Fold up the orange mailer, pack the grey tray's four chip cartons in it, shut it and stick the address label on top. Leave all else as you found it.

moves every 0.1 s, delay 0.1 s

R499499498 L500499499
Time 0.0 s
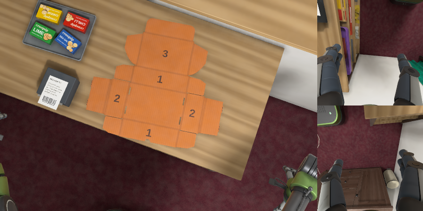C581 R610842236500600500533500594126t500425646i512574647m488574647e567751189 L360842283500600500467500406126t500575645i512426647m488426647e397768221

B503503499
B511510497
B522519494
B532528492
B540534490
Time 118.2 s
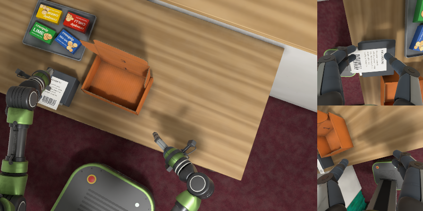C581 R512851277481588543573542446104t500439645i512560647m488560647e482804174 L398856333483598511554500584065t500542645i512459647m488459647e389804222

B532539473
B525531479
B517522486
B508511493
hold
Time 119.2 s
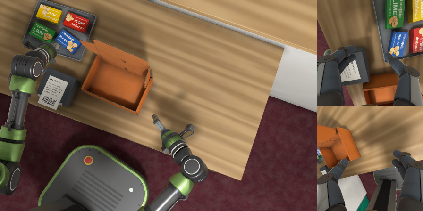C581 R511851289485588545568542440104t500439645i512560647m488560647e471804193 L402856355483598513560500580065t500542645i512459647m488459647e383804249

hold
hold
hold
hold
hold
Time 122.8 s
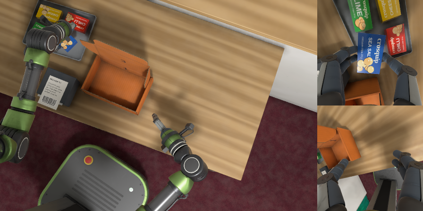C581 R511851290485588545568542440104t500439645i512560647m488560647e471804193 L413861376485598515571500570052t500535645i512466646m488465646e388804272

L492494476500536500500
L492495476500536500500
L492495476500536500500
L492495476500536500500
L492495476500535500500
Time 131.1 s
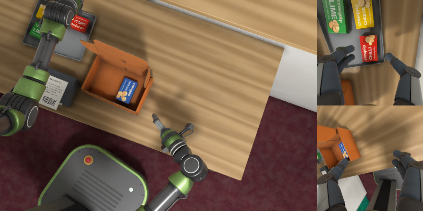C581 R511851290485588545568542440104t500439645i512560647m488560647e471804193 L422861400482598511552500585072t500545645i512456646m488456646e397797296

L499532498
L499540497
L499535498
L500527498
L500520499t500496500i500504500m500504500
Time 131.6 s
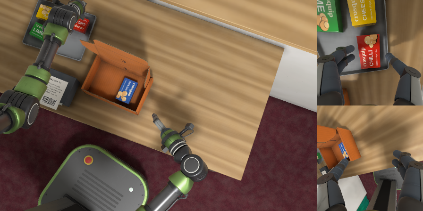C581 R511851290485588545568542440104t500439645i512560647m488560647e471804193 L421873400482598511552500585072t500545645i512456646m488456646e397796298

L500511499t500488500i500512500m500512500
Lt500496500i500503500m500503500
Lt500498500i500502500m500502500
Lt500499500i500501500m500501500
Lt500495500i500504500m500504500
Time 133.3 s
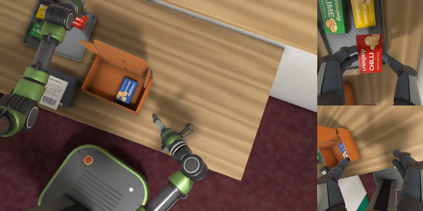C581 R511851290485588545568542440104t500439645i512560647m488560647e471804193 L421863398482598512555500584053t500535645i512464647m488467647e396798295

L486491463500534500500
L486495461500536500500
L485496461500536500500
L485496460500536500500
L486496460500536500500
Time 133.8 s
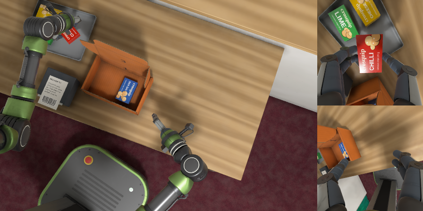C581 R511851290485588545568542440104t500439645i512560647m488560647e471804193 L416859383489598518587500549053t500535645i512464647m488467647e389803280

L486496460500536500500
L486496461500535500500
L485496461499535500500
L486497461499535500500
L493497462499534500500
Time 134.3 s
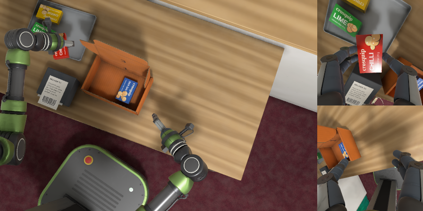C581 R511851290485588545568542440104t500439645i512560647m488560647e471804193 L410857367500598522600500499053t500535645i512464647m488467647e386805269

L503497462499531500500
L523498464499521500500
L542499466
L558499467500504500500
L567499468500501500500
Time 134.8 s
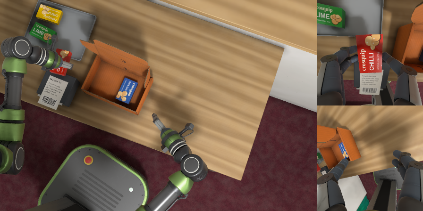C581 R511851290485588544568542440104t500439645i512560647m488560647e471804193 L414856351508598519592500462053t500535645i512464647m488467647e386805261

L571499468
L572500469
L571502476
L566505483
L547504491
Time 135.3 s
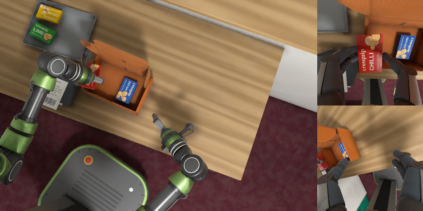C581 R511851290485588545568542440104t500439645i512560647m488560647e471804193 L443857338507598519592501460053t500535645i512464647m488467647e384805258

hold
L508500499
hold
hold
hold
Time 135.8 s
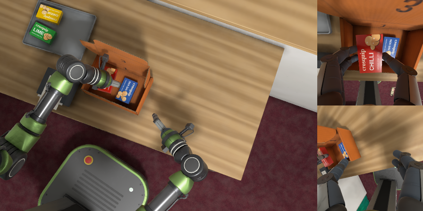C581 R511851290485588545568542440104t500439645i512560647m488560647e471804193 L456858336508598519592500461053t500535645i512464647m488467647e386805261

L499518500
L499537500
L499549499
L499547499
L499536499
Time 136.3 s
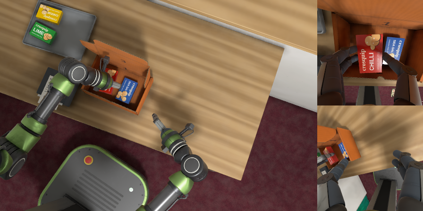C581 R511851290485588545568542440104t500439645i512560647m488560647e471804193 L455867336508598519592500461053t500535645i512464647m488467647e386805262

L499525499t500496500i500505500m500502500
L499513499t500499500i500502500m500501500
Lt500501500i500499500m500499500
Lt500502500i500498500m500498500
Lt500503500i500496500m500496500
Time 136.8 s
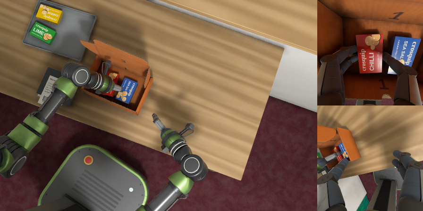C581 R511851290485588545568542440104t500439645i512560647m488560647e471804193 L455878336508598519592500461054t500536646i512464647m488466647e387805263

Lt500504500i500496500m500496500
Lt500503500i500498500
hold
L500496499m500498500
L500483499
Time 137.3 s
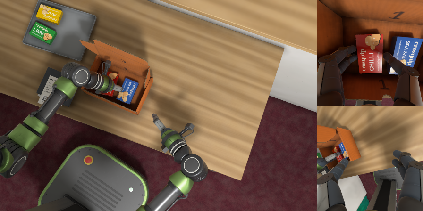C581 R511851290485588545568542440104t500439645i512560647m488560647e471804193 L455878336508598519592500461062t500540646i512460647m488462647e387805263

L499467498
L494451497
L485444498
L466455505
L448471515t500502500i500499500m500498500
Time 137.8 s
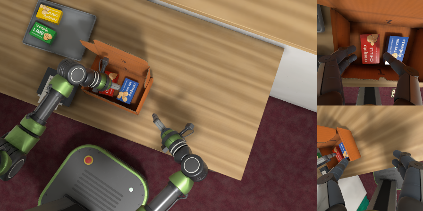C581 R511851290485588545568542440104t500439645i512560647m488560647e471804193 L454864336508598519592500461063t500540646i512460647m488461647e385805260

L434486523
L428493527
L427496529
L427498530
L432500530500498501500
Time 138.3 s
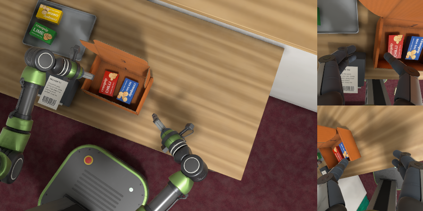C581 R511851290485588545568542440104t500439645i512560647m488560647e471804193 L428856345509598519592499461065t500542646i512459647m488459647e385805258

L439501530500495501500
L453502529500485501500
L466503528500475501500
L477504527500468501500
L483504526500465501500
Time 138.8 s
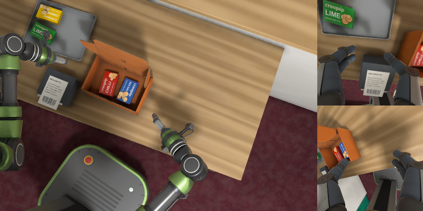C581 R511851290485588545568542440104t500439645i512560647m488560647e471804193 L405857357506598520597499474066t500542646i512459647m488459647e386805265

L485504527501464501500
L486504527501464501500
L486504527501464500500
L486503527501464500500
L486503526501465500500
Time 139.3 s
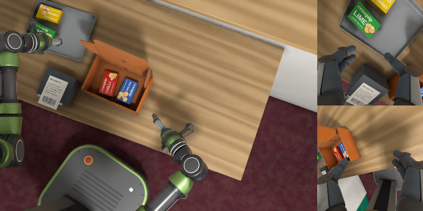C581 R511851290485588545568542440104t500439645i512560647m488560647e471804193 L398859369494598520597500525066t500542646i512459647m488459647e385805268

L487503526501465500500
L487503527501465500500
L486504527501464500500
L486504527501464500500
L487504525501466500500
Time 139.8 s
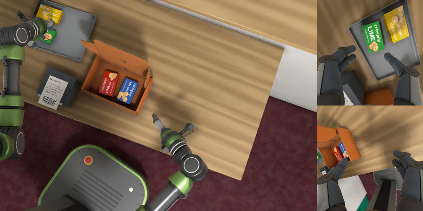C581 R511851290485588545568542440104t500439645i512560647m488560647e471804193 L392861381485598514571500570066t500542646i512459647m488459647e386804274

L491501518501476500500
hold
hold
L500499499
hold
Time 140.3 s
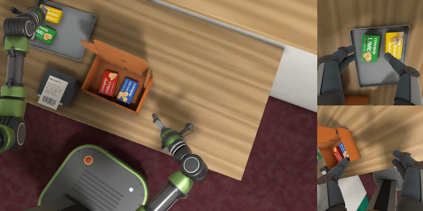C581 R511851290485588544568542440104t500439645i512560647m488560647e471804193 L388862388482598510545500589066t500542646i512459647m488459647e386803280

hold
hold
hold
L500499498
hold
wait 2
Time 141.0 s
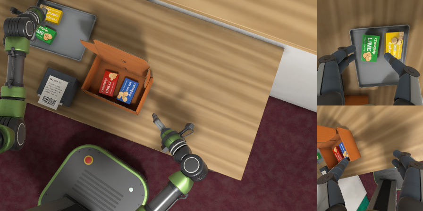C581 R511851290485588545568542440104t500439645i512560647m488560647e471804193 L388862388482598510545500589066t500542646i512459647m488459647e386803280

hold
L500516499
L500531500
L500539500
L500534500500500500500
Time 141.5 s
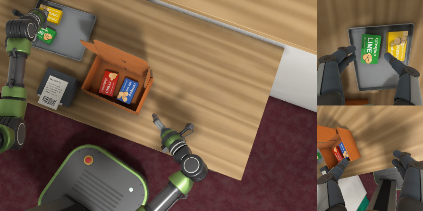C581 R511851290485588545568542440104t500439645i512560647m488560647e471804193 L388868388482598510545500589066t500542646i512459647m488459647e386803281

L500526499
L500519498t500496500i500504500m500504500
L500511498t500495500i500505500m500505500
L500505499t500495500i500505500m500505500
Lt500495500i500505500m500505500
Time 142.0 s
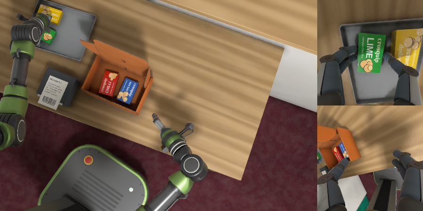C581 R511851290485588545568542440104t500439645i512560647m488560647e471804193 L388878388482598509545500589059t500538646i512463647m488463647e387802283

Lt500499500i500501500m500501500
Lt500496499i500503499m500503499
L500497499t500494499i500504499m500504499
L500488499i500505499m500505499
L500477499
L500462498
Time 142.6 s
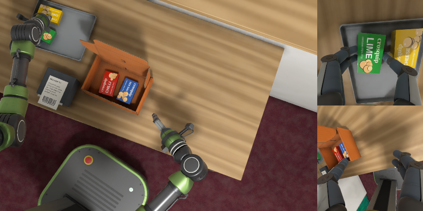C581 R511851290485588544568542440104t500439645i512560647m488560647e471804193 L388876388482598510545500589052t500535645i512466646m488466646e387802283

L501452496500502500500t500495499
L504457490500511500500
L508469483500521500500
L511484476500529500500
L512491474500533500500
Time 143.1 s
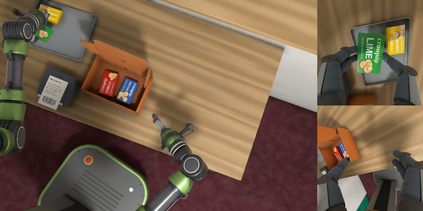C581 R511851290485588545568542440104t500439645i512560647m488560647e471804193 L390861384483598512558500581052t500535645i512466646m488466646e386803278

L513495472500535500500
L513495472500536500500
L514496472500536500500
L513496472500535500500
L513496472500535500500
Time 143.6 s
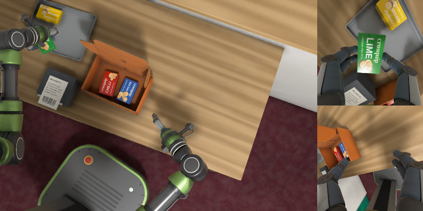C581 R511851290485588545568542440104t500439645i512560647m488560647e471804193 L396859373491598519591500543052t500535645i512466646m488466646e386804269

L513496472499535500500
L513496472499535500500
L513495472499535500500
L514496472499535500500
L517496472500534499500
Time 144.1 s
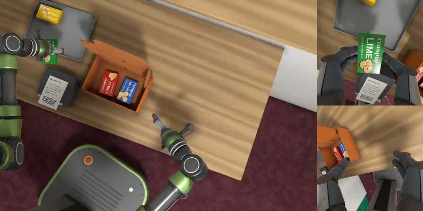C581 R511851290485588545568542440104t500439645i512560647m488560647e471804193 L402857362501598521600501492052t500535645i512466646m488466646e386805265

L527497471500527499500
L539498470499519500500
L553498470499511500500
L563499469
L569499469
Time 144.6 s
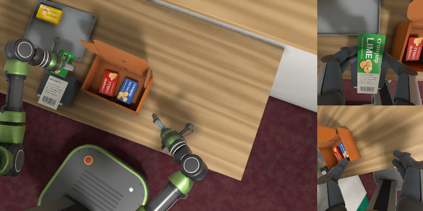C581 R511851290485588545568542440104t500439645i512560647m488560647e471804193 L417856349508598519592501461052t500535645i512466646m488466646e386805261

L571499469
L571499468
L571499469
L571500470
L570501473
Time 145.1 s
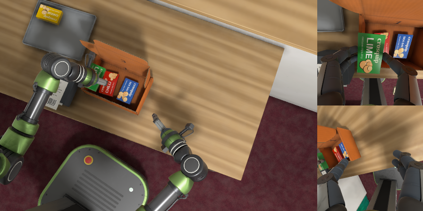C581 R511851290485588545568542440104t500439645i512560647m488560647e471804193 L447856336507598519592501460052t500535645i512466646m488466646e384805257

L569503478
L563504483
L545503489
hold
L507500498
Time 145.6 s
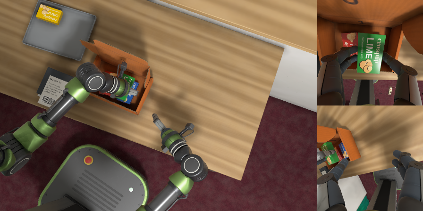C581 R511852290485588544568542440104t500439645i512560647m488560647e471804193 L472858328507598519592501460052t500535645i512466646m488466646e389805264

hold
hold
hold
hold
hold
L499499500
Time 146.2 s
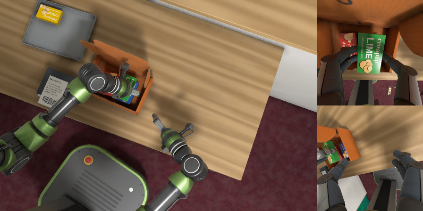C581 R511851290485588545568542440104t500439645i512560647m488560647e471804193 L473858328508598519592500460052t500535645i512466646m488466646e390805265

L499499500
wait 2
L499514500
L499527500
L499536499
L500533499
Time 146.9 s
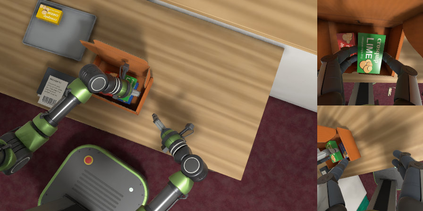C581 R511851290485588545568542440104t500439645i512560647m488560647e471804193 L473863329508598519592500460052t500535645i512466646m488466646e390805265

L499526499
L499518499t500496500i500504500m500503500
Lt500499500i500501500m500501500
Lt500501500i500499500m500499500
Lt500502500i500498500m500498500
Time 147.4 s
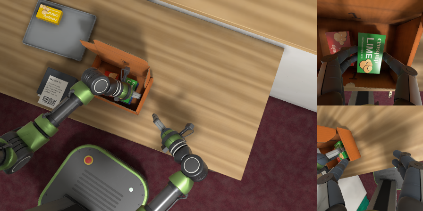C581 R511851290485588545568542440104t500439645i512560647m488560647e471804193 L473872329508598519592500460053t500535645i512465646m488465646e391805266

Lt500503500i500496500m500496500
Lt500503500i500496500m500496500
Lt500503500
hold
L500497499t500502500
L499485498
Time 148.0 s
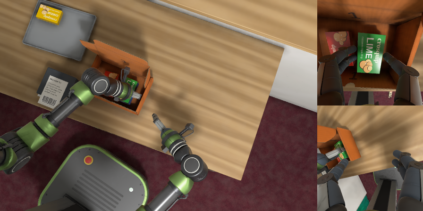C581 R511851290485588545568542440104t500439645i512560647m488560647e471804193 L473872329508598519592500460062t500540645i512461646m488461646e391805266

L497470498
L485461500
L471460504
L453471513
L440483520
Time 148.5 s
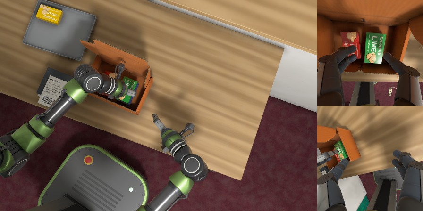C581 R511851290485588545568542440104t500439645i512560647m488560647e471804193 L467860329509598519592500460063t500541645i512461646m488461646e388805263

L431492526
L428496528t500502500i500498500m500498500
L428497528
L428497529
L428498529
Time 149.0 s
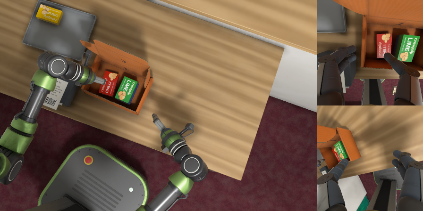C581 R511851290485588545568542440104t500439645i512560647m488560647e471804193 L439857340509598519592499460066t500542645i512459646m488459646e384805257

L428498530
L432500531
L438500532500497501500
L452502534500488501500
L466502535500477501500
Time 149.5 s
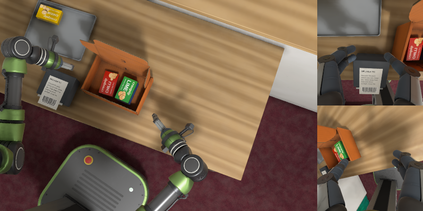C581 R511851290485588545568542440104t500439645i512560647m488560647e471804193 L410856353509598519592499462066t500542645i512459646m488459646e386805262

L479503537501469501500
L487503538501465501500
L491503538501465501500
L493503539500465501500
L492503539501465500500
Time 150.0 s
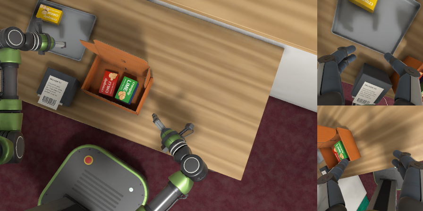C581 R511851290485588545568542440104t500439645i512560647m488560647e471804193 L402858369499598520600500506066t500542645i512459646m488459646e386804270

L492503539501465500500
L492503539501465500500
L492502539501465500500
L492503538501465500500
L492503538501465500500
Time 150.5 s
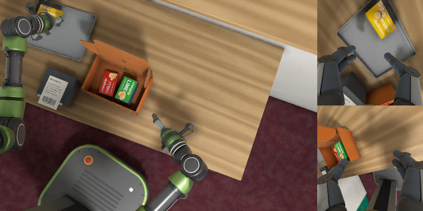C581 R511851290485588545568542440104t500439645i512560647m488560647e471804193 L398860386489598517584500554066t500542645i512459646m488459646e386803280

L492503539501465501500
L492503539501465501500
L492503539501465500500
L492502537501467500500
L495501526501477500500
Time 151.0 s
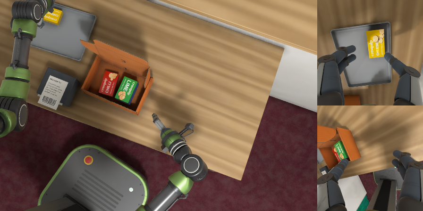C581 R511851290485588545568542440104t500439645i512560647m488560647e471804193 L395862403481598509546501589066t500542645i512459646m488459646e389798295

hold
hold
L500498499500499500500
hold
L500499499
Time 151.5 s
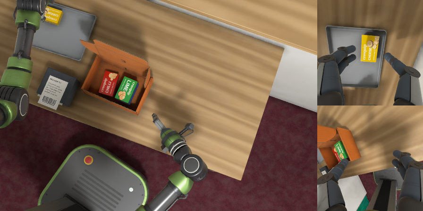C581 R511851290485588545568542440104t500439645i512560647m488560647e471804193 L394862408480598506532500595066t500542645i512459646m488459646e390795303

hold
L500508499
L500523499501499500500
L500534498
L500536498
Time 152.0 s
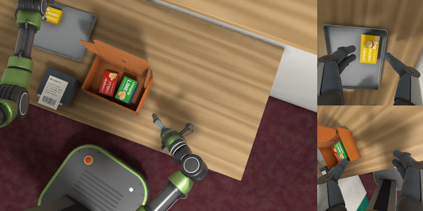C581 R511851290485588545568542440104t500439645i512560647m488560647e471804193 L394866408480598506531500595066t500542645i512459646m488459646e390795303

L500530498500500500500
L500523498
L500515499t500495500i500505500m500505500
hold
Lt500495500i500505500m500505500
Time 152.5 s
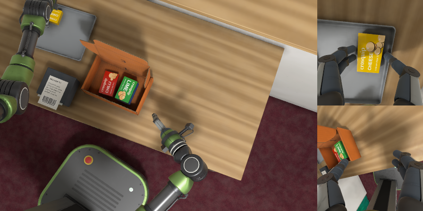C581 R511851290485588544568542440104t500439645i512560647m488560647e471804193 L394878408480598506531500595062t500540645i512461646m488461646e391793307

Lt500495500i500505500m500505500
Lt500499500i500501500m500501500
Lt500496500i500503500m500503500
Lt500495500i500504500m500504500
hold
L500493499t500494499i500505499m500505499
L500483499
L500468498
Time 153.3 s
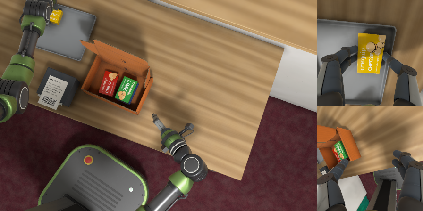C581 R511851290485588544568542440104t500439645i512560647m488560647e471804193 L394878408480598506531500595052t500535645i512466647m488466646e391793307

L500455496
L502453490500506500500
L504464479500517500500
L506478469500527500500
L507488462500533500500
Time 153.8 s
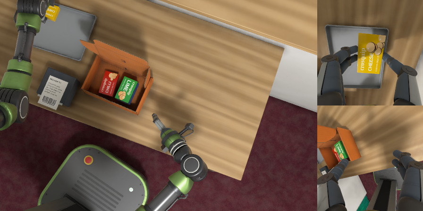C581 R511851290485588544568542440104t500439645i512560647m488560647e471804193 L394862406481598508537500593052t500535645i512466646m488466646e390797299

L508493460500535500500
L509495459500536500500
L509496459500536500500
L508496459500536500500
L508496459499536500500
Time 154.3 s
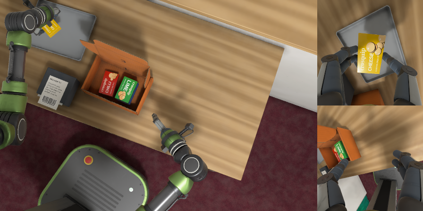C581 R511851290485588545568542440104t500439645i512560647m488560647e471804193 L398859389486598516577500564052t500535645i512466646m488466646e387802283

L508496460499536500500
L508496460499536500500
L508497459500536500500
L508496459500536500500
L508496459500536499500
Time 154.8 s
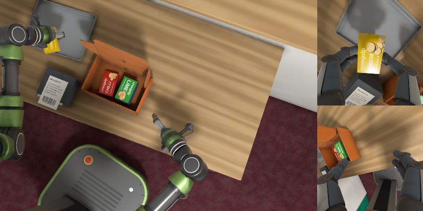C581 R511851290485588545568542440104t500439645i512560647m488560647e471804193 L402858372496598521599501516052t500535645i512466646m488466646e386804272

L510496460499535500500
L515497461499534500500
L527498462499528500500
L542498464
L556499465499507500500
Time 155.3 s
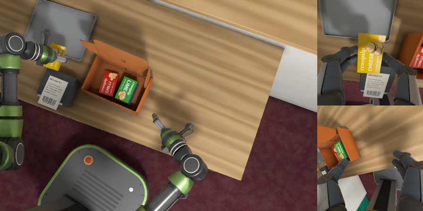C581 R511851290485588545568542440104t500439645i512560647m488560647e471804193 L408856356507598520594500466052t500535645i512466646m488466646e386805264

L566499467
L570499468
L572499468
L572501472
L571504478
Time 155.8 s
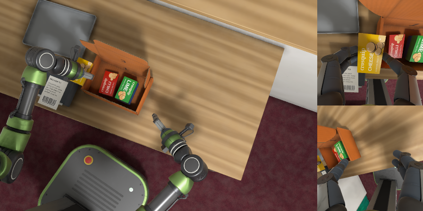C581 R511851290485588545568542440104t500439645i512560647m488560647e471804193 L434856342507598519592501460052t500535645i512466646m488466646e384805257

L558505486
L536503493
hold
hold
hold
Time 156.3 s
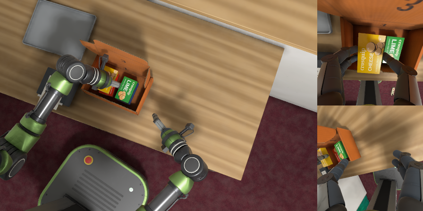C581 R511852290485588544568542440104t500439645i512560647m488560647e471804193 L455858336507598519592501460052t500535645i512466646m488466646e386805261

L499499500500500499500
hold
hold
L500514500
L499527500
